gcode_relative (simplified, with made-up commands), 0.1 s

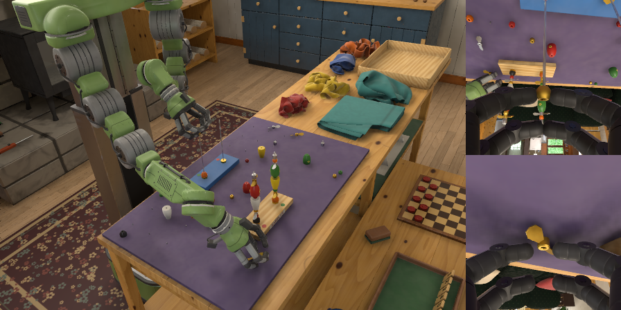R 760 -231 828, 51 36 -78, -58 82 0, 17, tips 18 -16 130, 18 17 131, -18 16 131, -18 -17 131. L 424 -46 1022, 70 5 -71, -7 100 0, 10, tips 18 12 130, 18 -13 131, -18 -7 130, -18 7 130. Base. Camera 1180 -847 1679, -52 64 -57, 81 59 -7

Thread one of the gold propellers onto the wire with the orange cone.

T1 G91 G1 X-0.3 Y-0.1 Z-0.6 A0.0 B0.0 C0.0 S10.1
T1 M100 (thumb) 0.0 1.8 0.0
T1 M100 (index) 0.0 -1.7 0.0
T1 M100 (middle) 0.0 -1.7 0.0
T1 M100 (ring) 0.0 1.7 0.0
T2 G91 G1 X-0.2 Y0.4 Z-9.9 A0.0 B0.0 C0.0 S0.0
